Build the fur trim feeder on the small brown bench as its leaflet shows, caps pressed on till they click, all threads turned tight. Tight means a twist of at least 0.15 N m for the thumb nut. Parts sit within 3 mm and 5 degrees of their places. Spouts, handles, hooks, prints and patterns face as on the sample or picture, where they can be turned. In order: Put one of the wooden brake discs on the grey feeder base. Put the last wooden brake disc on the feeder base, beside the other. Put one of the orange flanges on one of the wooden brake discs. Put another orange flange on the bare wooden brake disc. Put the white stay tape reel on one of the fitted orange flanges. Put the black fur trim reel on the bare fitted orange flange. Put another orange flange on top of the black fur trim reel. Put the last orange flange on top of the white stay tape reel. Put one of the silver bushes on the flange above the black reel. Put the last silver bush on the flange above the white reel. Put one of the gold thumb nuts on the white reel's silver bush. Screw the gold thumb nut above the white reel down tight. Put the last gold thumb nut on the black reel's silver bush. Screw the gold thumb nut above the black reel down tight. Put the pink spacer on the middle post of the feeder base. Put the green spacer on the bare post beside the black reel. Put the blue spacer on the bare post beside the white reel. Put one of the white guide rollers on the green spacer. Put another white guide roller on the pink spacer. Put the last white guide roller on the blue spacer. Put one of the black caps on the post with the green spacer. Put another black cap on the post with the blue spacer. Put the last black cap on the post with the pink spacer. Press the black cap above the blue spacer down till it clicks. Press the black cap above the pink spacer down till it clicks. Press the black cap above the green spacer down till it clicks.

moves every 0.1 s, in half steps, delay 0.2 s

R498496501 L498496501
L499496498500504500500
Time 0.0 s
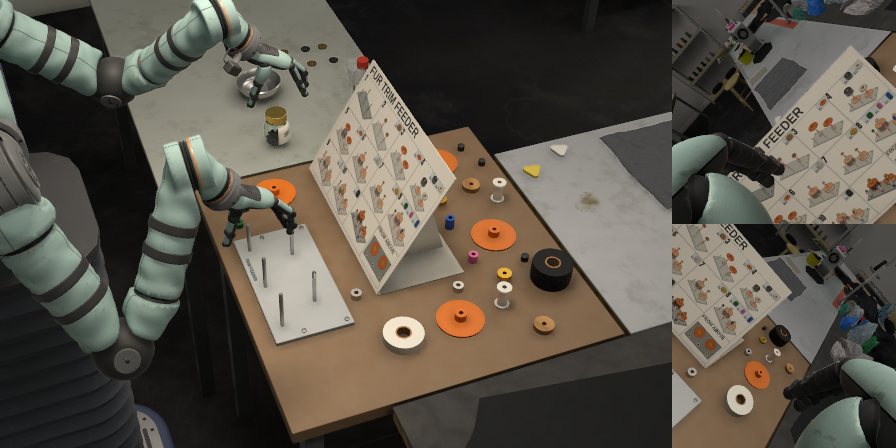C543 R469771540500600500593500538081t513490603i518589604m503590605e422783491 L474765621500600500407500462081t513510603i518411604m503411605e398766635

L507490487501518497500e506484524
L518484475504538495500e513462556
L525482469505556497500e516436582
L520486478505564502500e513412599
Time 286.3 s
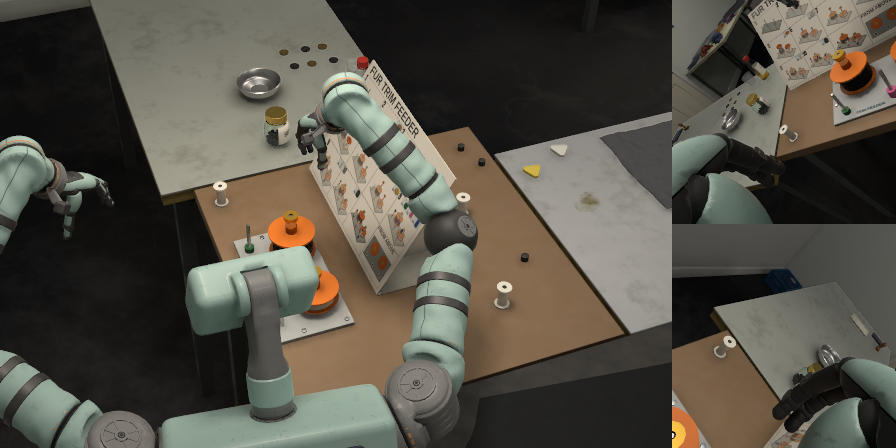C543 R493792615502600497449504586042t513512605i518566605m504567605e549793561 L394793572500600500446500416081t513511603i518411604m504411606e357789497

R594442512499496498500
R594446512499492498500
R597450513502490499500
R601458517503490501500
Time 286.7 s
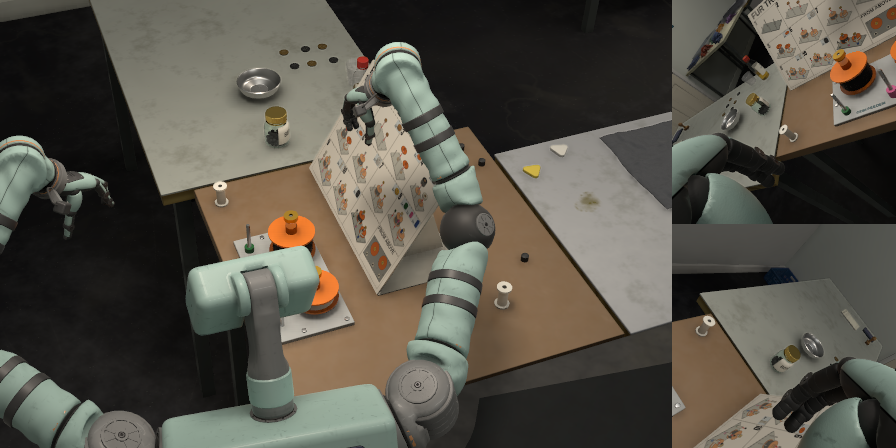C543 R514780618502600496446505584042t513512605i518566605m504567605e555786557 L394793572500600500446500416081t513511603i518411604m504411606e357789497

R603474521505490502500
R601500524505490502500
R595524527504490500500
R580552528504492498500
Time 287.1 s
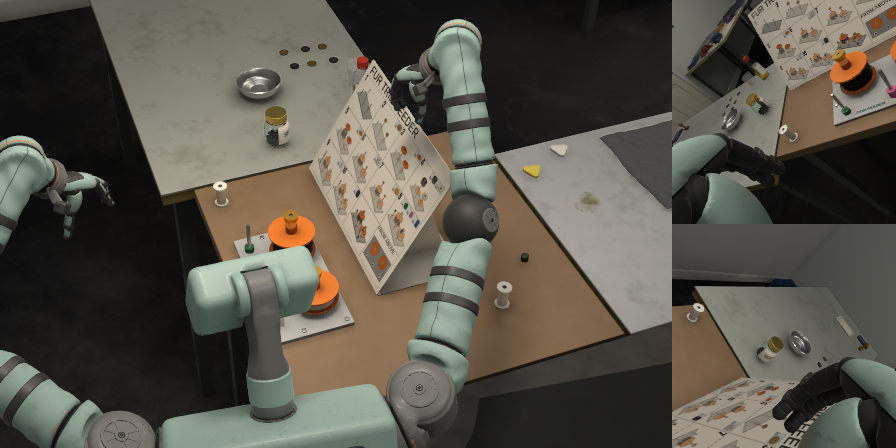C543 R539774624500600498438502579042t513512605i518566605m504567605e555777553 L394793572500600500446500416081t513511603i518411604m504411606e357789497

R564576528502494499500
R551592525503494501500
R541598519503494501500
R532602513502496499500
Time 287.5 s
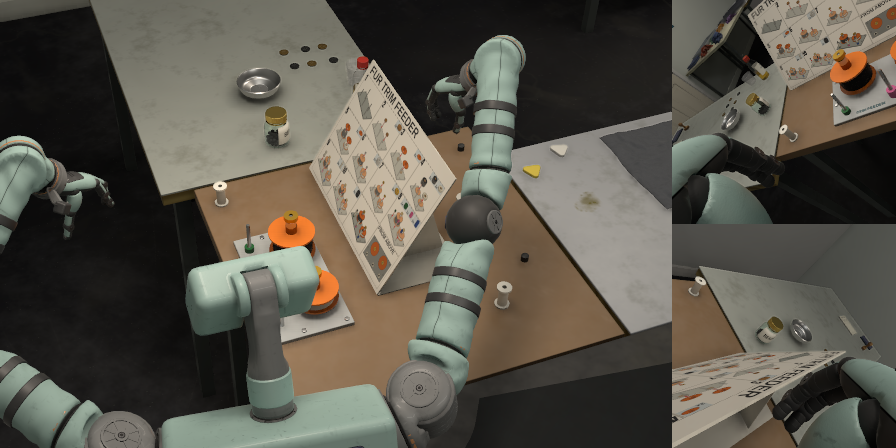C543 R553789631500600499434500575042t513512605i518566605m504567605e560783554 L394793572500600500446500416081t513511603i518411604m504411606e357789497

R519602506
R509604500500498500500
R503606496
R500608496e538568482
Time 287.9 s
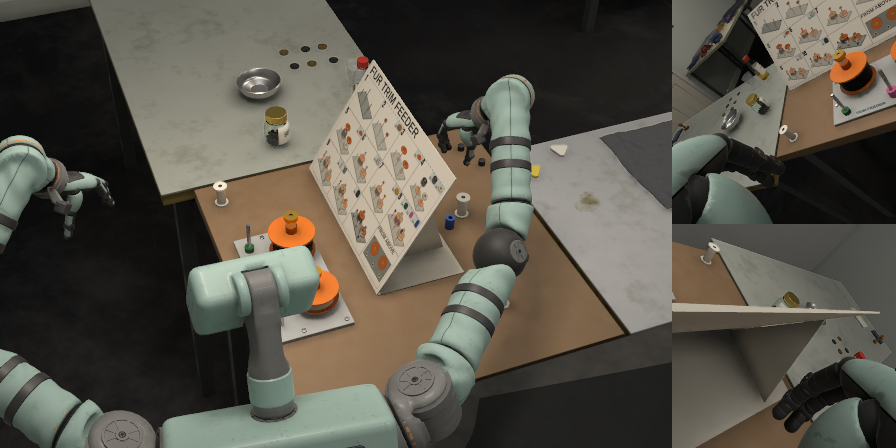C543 R558813633500600500432500573042t513512605i518566605m504567605e572803554 L394793572500600500446500416081t513511603i518411604m504411606e357789497

R501604497
R501588497
R500572496
R498550496
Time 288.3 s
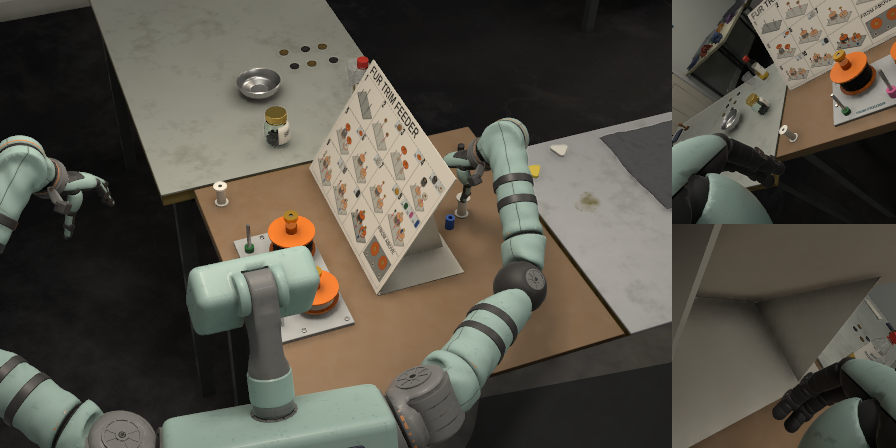C543 R559836633500600500431500573042t513512605i518566605m504567605e580816549 L394793572500600500446500416081t513511603i518411604m504411606e357789497

R498530496
R501512497
hold
hold
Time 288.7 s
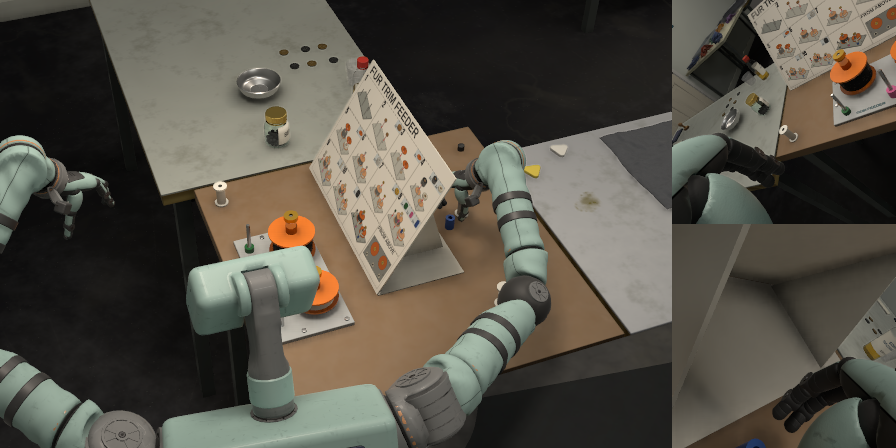C543 R558844633500600500431500573042t513512605i518566605m504567605e581820548 L394793572500600499446500416081t513511603i518411604m504411606e357789497

R498496496
R498498496t500504500i500497500m500497500
R499506498t500509500i500492500m500491500
R500514500t500513500i500488500m500488500
R500520500t500512500i500488500m500488500
R499520498t500511500i500489500m500489500
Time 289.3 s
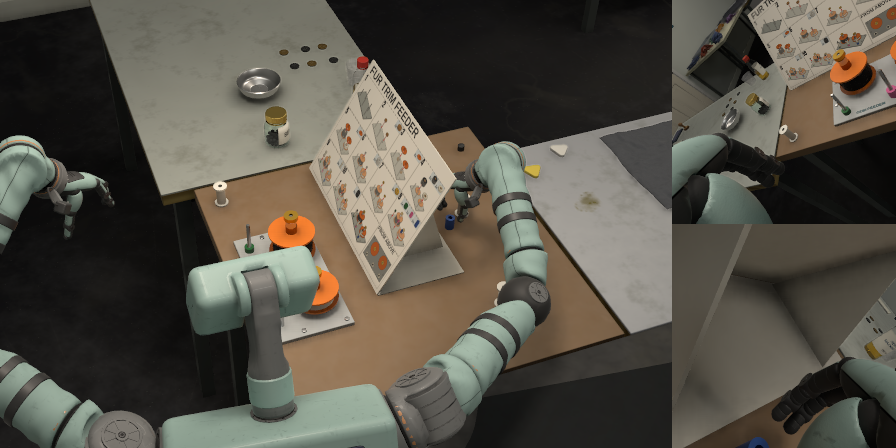C543 R558845633500600500431500573035t513516605i518563605m504563605e581821548 L394793572500600500446500416081t513511603i518411604m504411606e357789497

R498512496t500503499i500498499m500498499
R500506496t500507497i500496498m500499498
R501504497t501511495i500494497m500498498
Rt501511496
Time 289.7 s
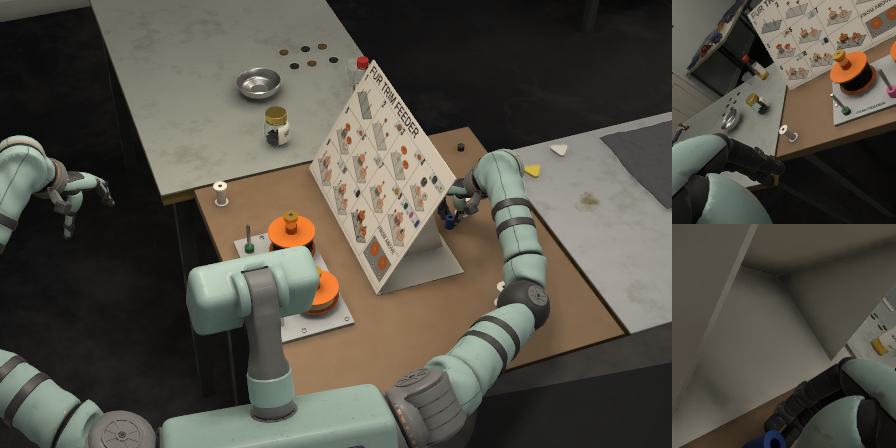C543 R558849634500600500432500573014t513526605i518552606m503552606e581823548 L394793572500600500446500416081t513511603i518411604m504411606e357789497

Rt501510497m500497499
hold
hold
hold
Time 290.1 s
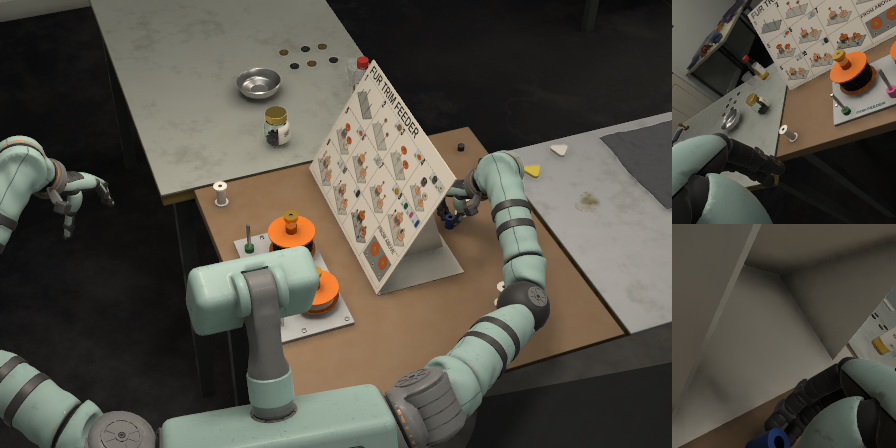C543 R558850634500600500431500573012t513527604i518552604m503552604e581823548 L394793572500600500446500416081t513511603i518411604m504411606e357789497

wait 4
R501496497
R501490497
R501472497
R500450496
R498424496
R498404496
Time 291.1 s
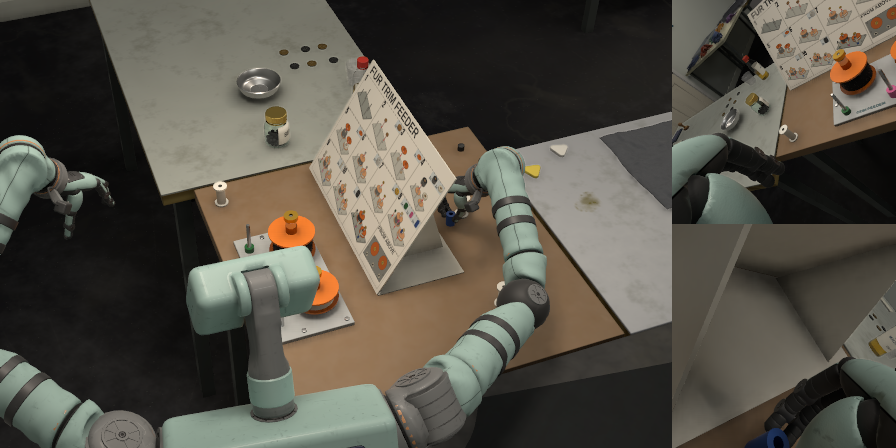C543 R559846634500600500431500573012t513527604i518552604m503552604e581822548 L394793572500600499446499416081t513511603i518411604m504411606e357789497

R498392496
R498390496
R498388496500498500500
R497388495
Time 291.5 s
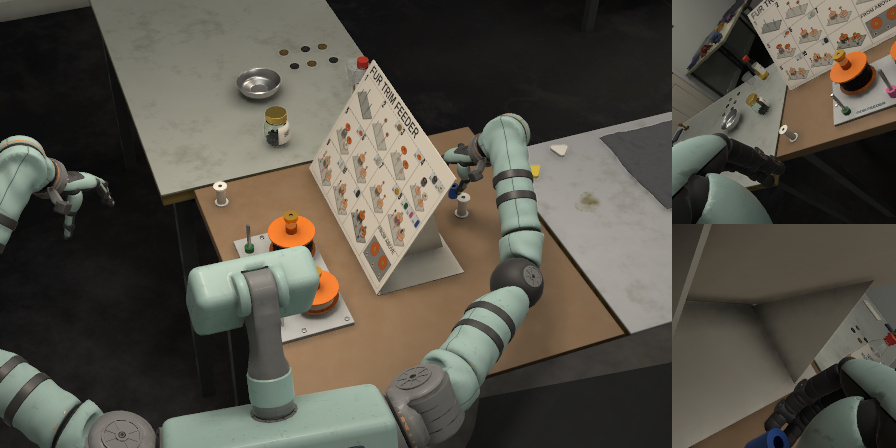C543 R559825634500600500432500573012t513527604i518552604m503552604e578812551 L394793572500600500446500416081t513511603i518411604m504411606e357789497

R494388488502498499500
R489390479
R481396465503500501500
R474402450
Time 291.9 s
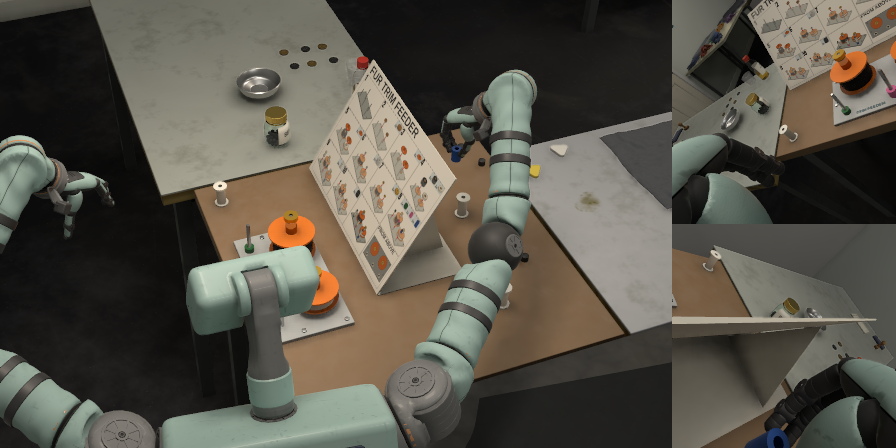C543 R558802633500600500430500572012t513527604i518552604m503552604e567795555 L394793572500600499446499416081t513511603i518411604m504411606e357789497

R466416439504504503500
R457432430504506503500
R442460424502504504500e546522480
R427490425500504504500e550526479
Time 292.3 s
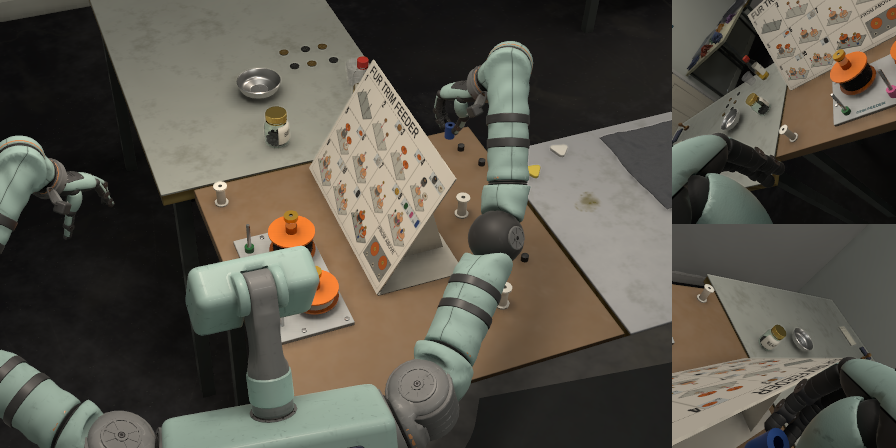C543 R551782622499600503432497573012t513527604i518552604m503552604e566787552 L394793572500600499446500416081t513511603i518411604m504411606e357789497

R418520434500500504500
R415540441499496503500
R417552449499492503500
R418558455498486501500
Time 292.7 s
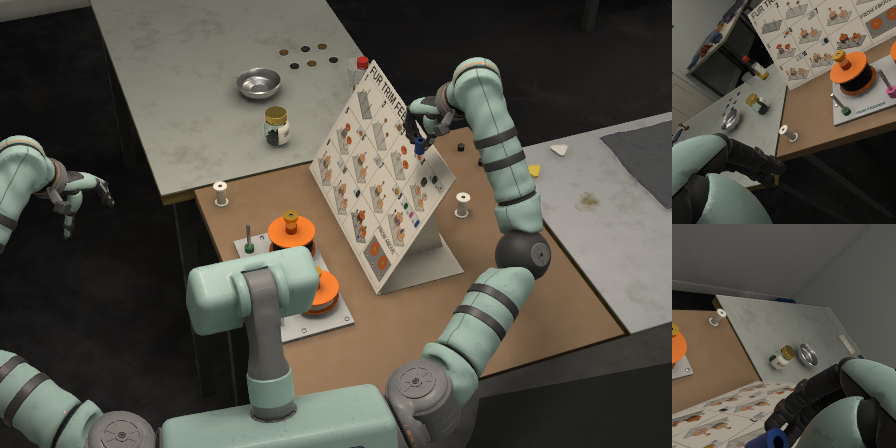C543 R536782607498600505433495574012t513527604i518552604m503552604e577792548 L394793572500600500446500416081t513511603i518411604m504411606e357789497

R419558452496480500500
R417554449496476500500
R415546445496474500500
R415538441496476500500
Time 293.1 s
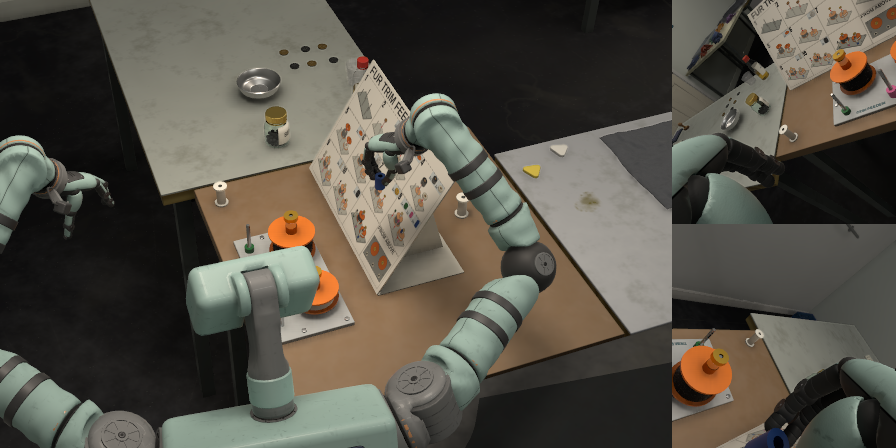C543 R518794597498600503426496567012t513527604i518552604m503552604e580798547 L394793572500600499446499416081t513511603i518411604m504411606e357789497

R414532434497478499500e465518527
R413524433497478499500e458516531
R416514429497482499500e455508530
R416512426497486499500
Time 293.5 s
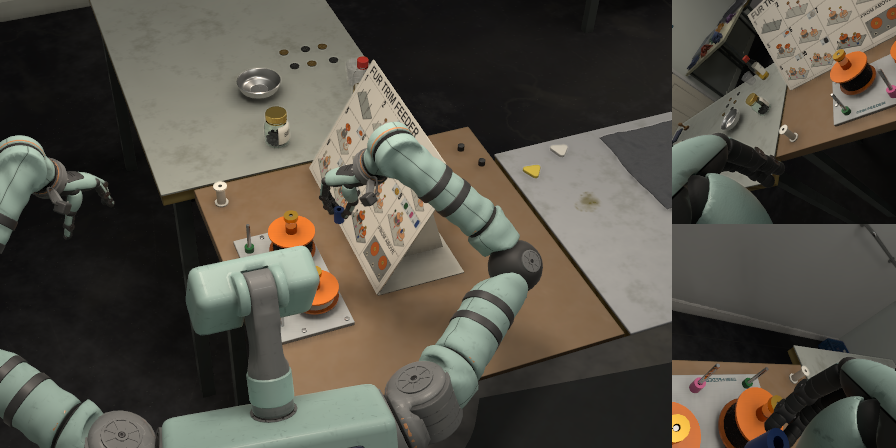C543 R499802584499600502415498553012t513527604i518552604m503552604e576802551 L394793572500600500446500416081t513511603i518411604m504411606e357788497

R422512428497490499500
R429518433498492501500
R449530450499494503500
R471542470500496500500
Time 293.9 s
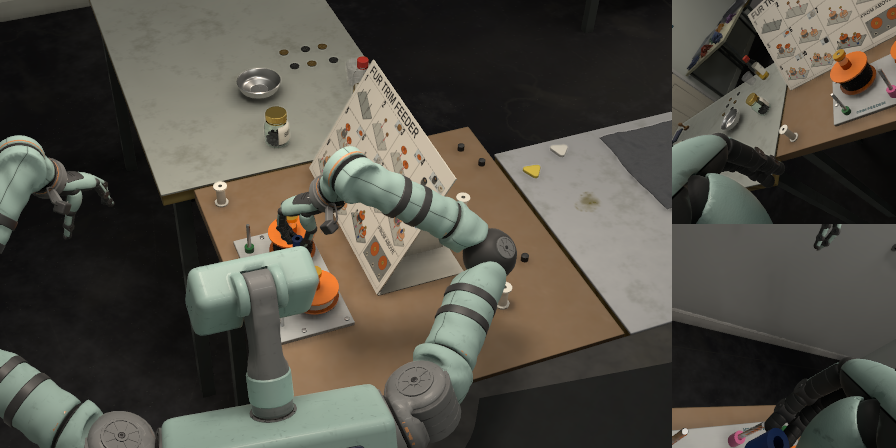C543 R482806569501600500411500545012t513527604i518552604m503552604e566801557 L394793572500600500446500416081t513511603i518411604m504411606e357789497

R488556486
R497562495498498501500e500556504
R501550497i499493498
R502530499
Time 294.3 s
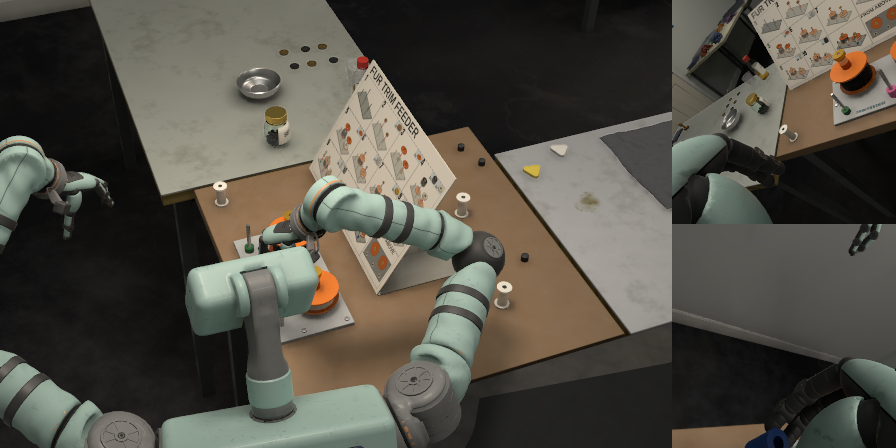C543 R475817564501600500410500543012t513527604i518552604m503552604e562804559 L394793572500600499446500416081t513511603i518411604m504411606e357789497

R501514497
R501502497
hold
hold
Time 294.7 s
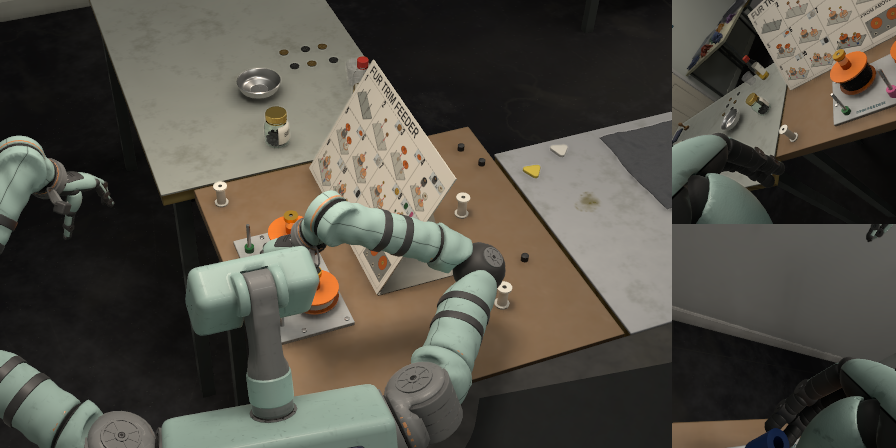C543 R475823563500600500409500542012t513527604i518552605m503552604e562811559 L394793572500600500446500416081t513511603i518411604m504411606e357789497

R500506500
R500514500
R500512500
R502508499
R501506497
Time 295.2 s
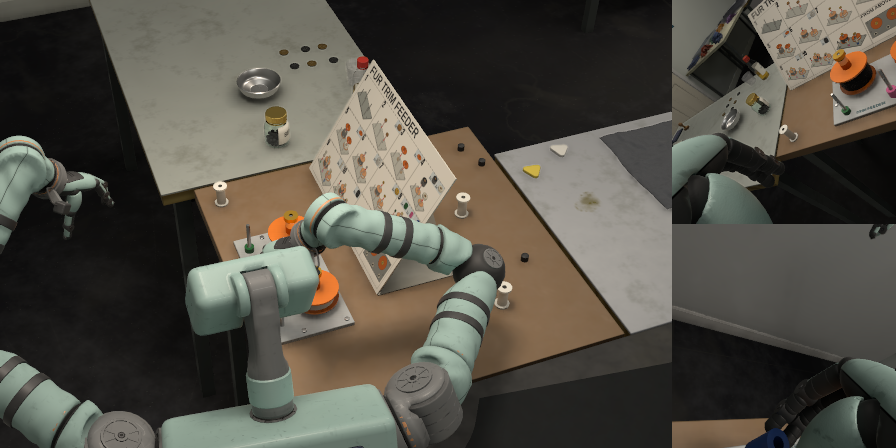C543 R475825564500600500409500542012t513527604i518552605m503552604e563813559 L394793572500600500446500416081t513511603i518411604m504411606e357789497

R501504497
R502504499
R502506499
hold
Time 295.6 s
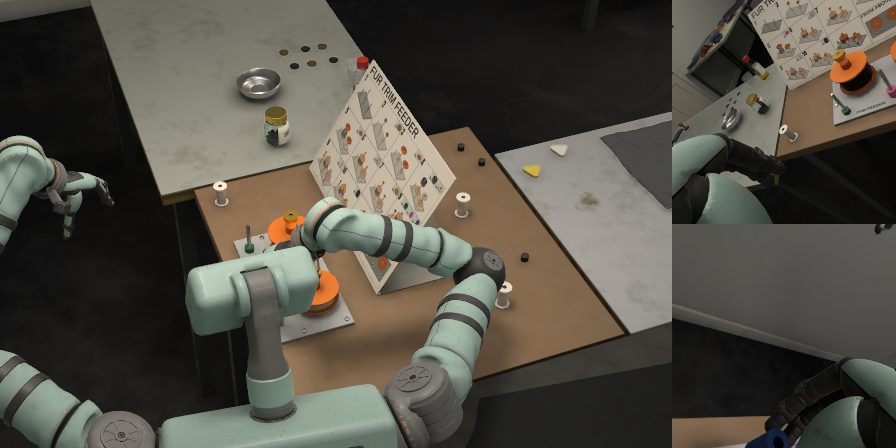C543 R475827564500600500409500542012t513527604i518552605m503552604e563814559 L394793572500600500446500416081t513511603i518411604m504411606e357789497

hold
Rt501505499i499495499m501498500
hold
R501498497
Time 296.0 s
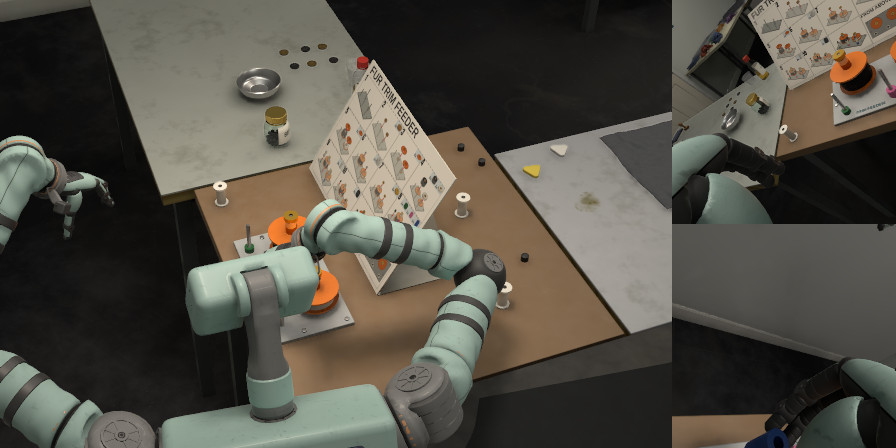C543 R475828564500600500409500542012t513527604i518552605m503552604e563815559 L394793572500600500446500416081t513511603i518411604m504411606e357789497

R501506497i500496498
R501516497
R502526499
R502536499
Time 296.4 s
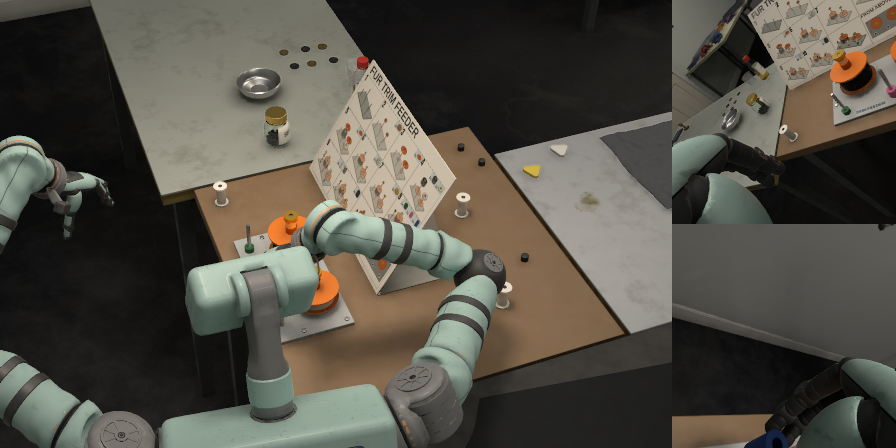C543 R475829564500600500409500542013t513526604i517552605m504552605e563815559 L394793572500600500446500416081t513511603i518411604m504411606e357789497

R502544499
R501548497
R501544497e501546493
R500538500
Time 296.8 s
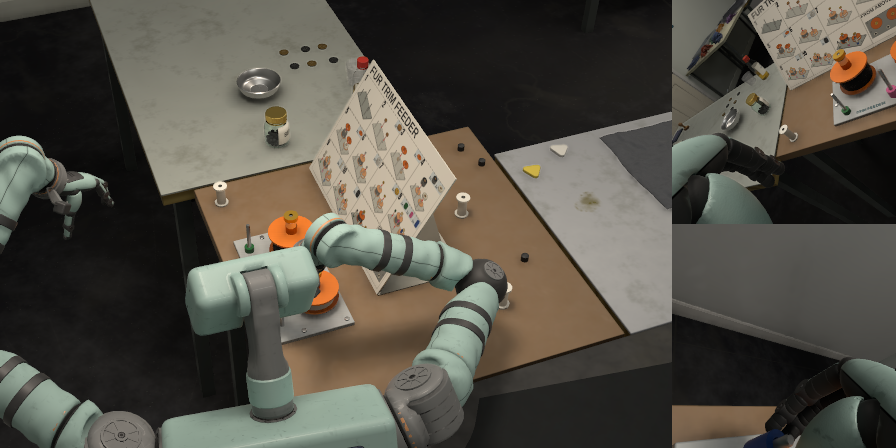C543 R475837564500600500409500542013t513526604i518552604m504552605e564821558 L394793572500600500446500416081t513511603i518411604m504411606e357789497

R500528500
R501518497
R501508497
hold
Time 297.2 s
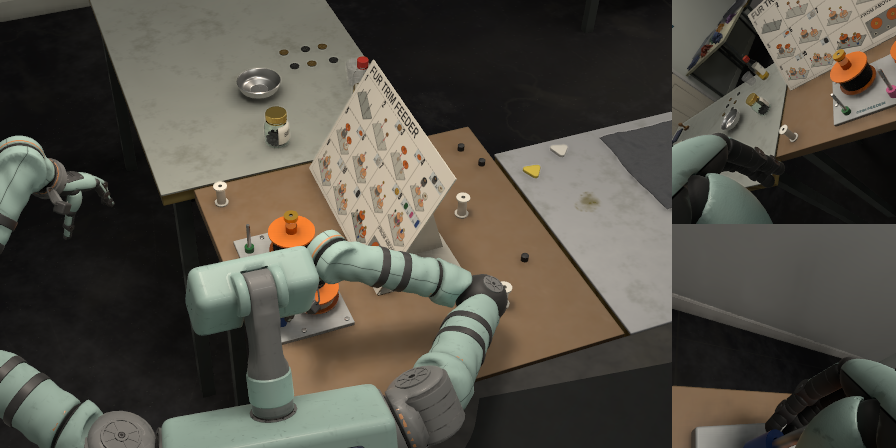C543 R475846564500600500409500542013t513526604i518552604m504552605e565829557 L394793572500600500446500416081t513511603i518411604m504411606e357789497

Rt501508497
Rt501510497i500495499
Rt501508498i500496499
Rt500502500i500499500m500499500
R502500499500498500500t500499500i500501500m500501500
Rt500498500
R501498497500502500500t500498500i500502500m500502500
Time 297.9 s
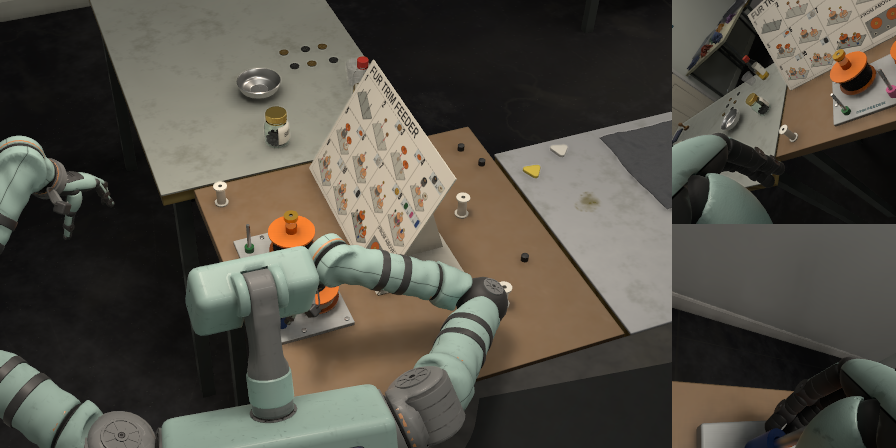C543 R475847564500600500409500542013t513526604i518552604m504552605e565830556 L394793572500600500446500416081t513511603i518411604m504411606e357789497

Rt500497500i500503500m500503500
R501492497500498500500t500494500i500506500m500507500
R502476499t500489500i500512501m500512500
R502454499t500488500i500513501m500513500
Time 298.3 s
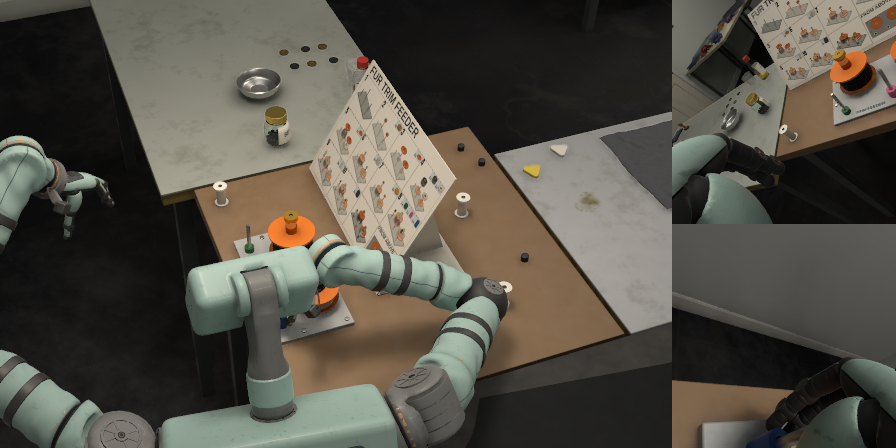C543 R475848564500600500409500543018t513524604i518554604m504554605e565830556 L394793572500600499446500416081t513511603i518411604m504411606e357789497

R501426497
R501404497
R502392499501504502500m499502500e483430511
R505390502501506502500e488432506
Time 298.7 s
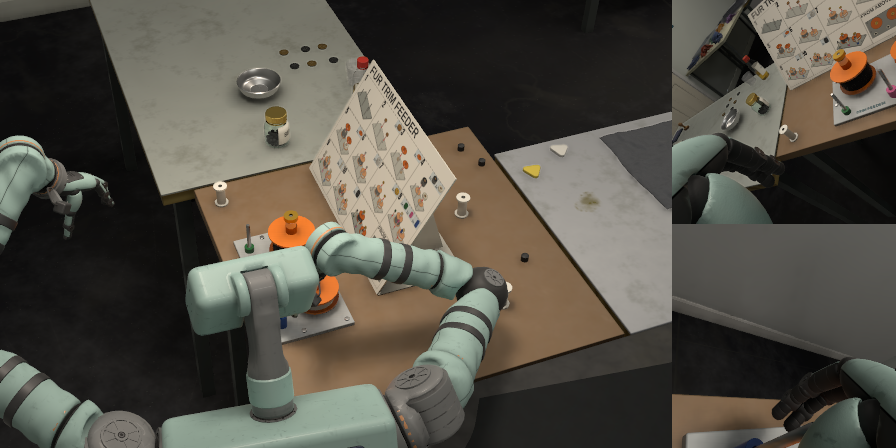C543 R475839564500600500409500541043t513512604i518567606m504567605e564822558 L394793572500600499446500416081t513511603i518411604m504411606e357789497

R519398519500506500500e497438499
R536408538500508500500e509450491
R549420551500510500500e519466488
R559430562501512502500e520476487
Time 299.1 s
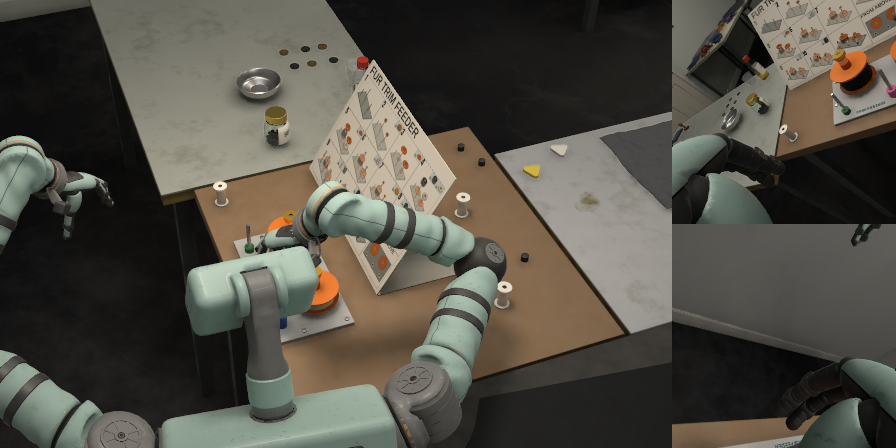C543 R477816566500600500411500545046t513510604i518569605m503569605e563806559 L394793572500600500446500416081t513511603i518411604m504411606e357789497

R564440566501512502500
R566444570503514501500
R567446569503516501500
R571448567502516499500
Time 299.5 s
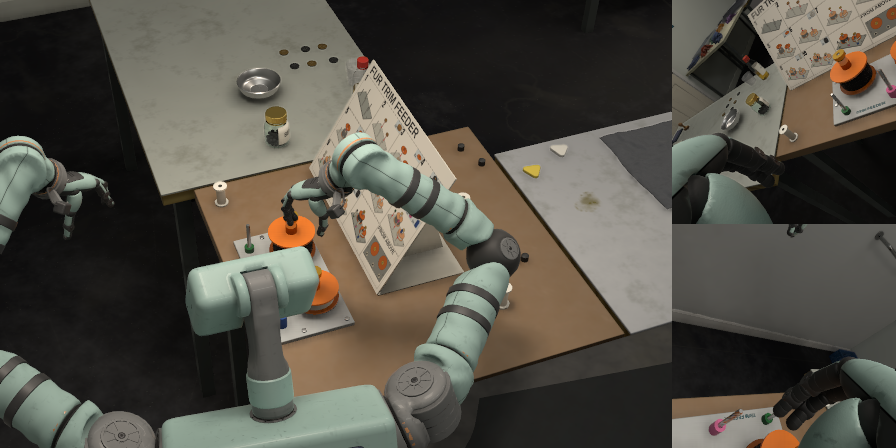C543 R491799581499600500415499553046t513510604i518569605m503569605e569798555 L394793572500600500446500416081t513511603i518411604m504411606e357789497

R573450566502518499500
R574450565503520501500
R577450561503520501500
R579450556502518499500
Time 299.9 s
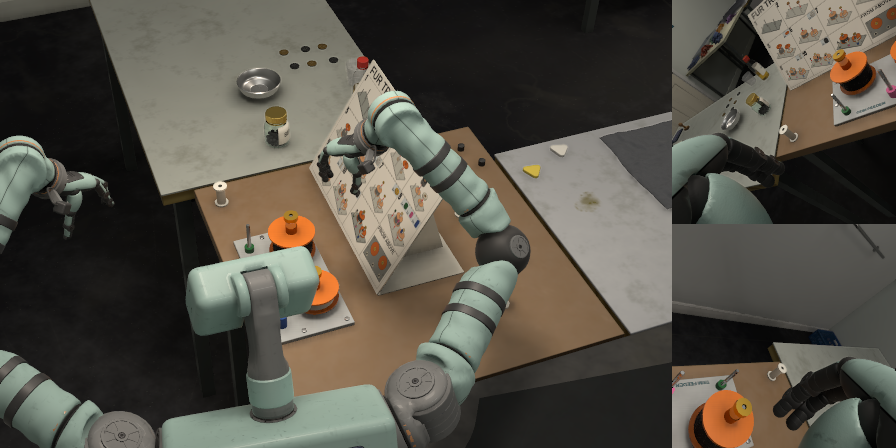C543 R504789595498600500421498562046t513510604i518569605m503569605e570794553 L394793572500600500446500416081t513511603i518411604m504411606e357789497

R581452552504518498500
R585454550504518498500
R589458549501518497500
R589468549501516497500
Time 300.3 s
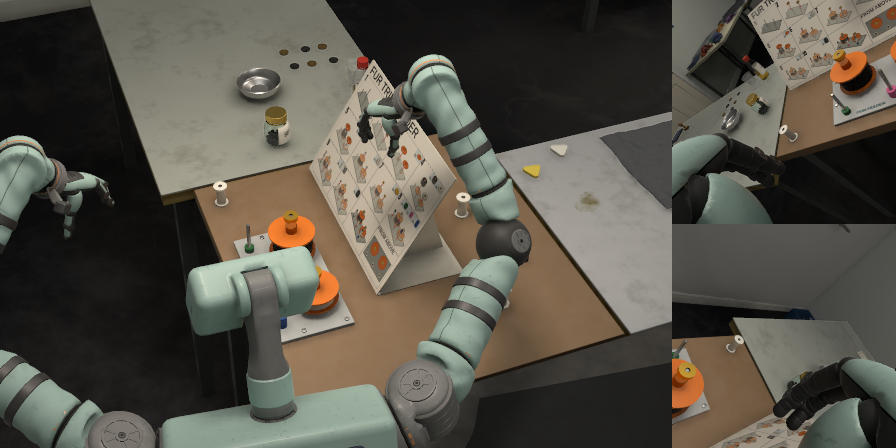C543 R524777609497600501432497573046t513510604i518569605m503569605e569786551 L394793572500600500446500416081t513511603i518411604m504411606e357789497

R588492551501514497500
R585520555501514497500
R575548553500514496500
R562570549500512496500
